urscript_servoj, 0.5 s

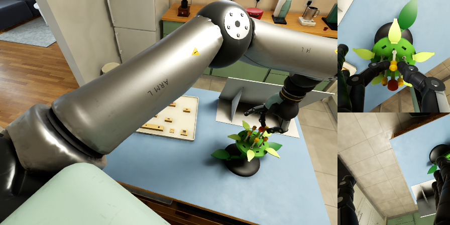R joints -11 146 19 103 -73 53 37, 464 -377 481, 0 0 -100, 0 100 0, 126, tips 0 -75 145, 23 74 147, 0 74 147, -23 74 147. L joints 110 -14 -129 53 -65 41 -143, 624 -54 232, -1 1 -100, -54 -84 0, 8, tips 0 14 144, 23 -78 145, 0 -12 146, -23 -82 143. Torso joints 851. Base. Head 34 48. Camera 122 41 716, 56 37 -74, 55 -83 0
servoj([-0.1958, 2.5500, 0.3402, 1.7927, -1.2679, 0.9167, 0.6540]) # right
rq_move(0) # right
set_thumb([0.000, -0.075, 0.145]) # right
set_index([0.023, 0.074, 0.147]) # right
set_middle([0.000, 0.074, 0.147]) # right
set_ring([-0.023, 0.074, 0.147]) # right
servoj([1.9125, -0.2455, -2.2583, 0.9236, -1.1278, 0.7211, -2.4972]) # left
rq_move(238) # left
set_thumb([0.000, 0.014, 0.144]) # left
set_index([0.023, -0.078, 0.145]) # left
set_middle([0.000, -0.012, 0.146]) # left
set_ring([-0.023, -0.082, 0.143]) # left
set_torso([0.851])
set_base([0.000, 0.000, 0.0000])
set_head([0.5851, 0.8334])

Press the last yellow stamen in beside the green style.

servoj([1.9105, -0.2383, -2.2562, 0.9353, -1.1247, 0.7082, -2.4935]) # left
rq_move(255) # left
set_thumb([0.000, 0.007, 0.142]) # left
set_index([0.023, -0.077, 0.145]) # left
set_middle([0.000, -0.003, 0.143]) # left
set_ring([-0.023, -0.083, 0.143]) # left
set_base([0.000, 0.000, 0.0004])
set_head([0.5867, 0.8333])
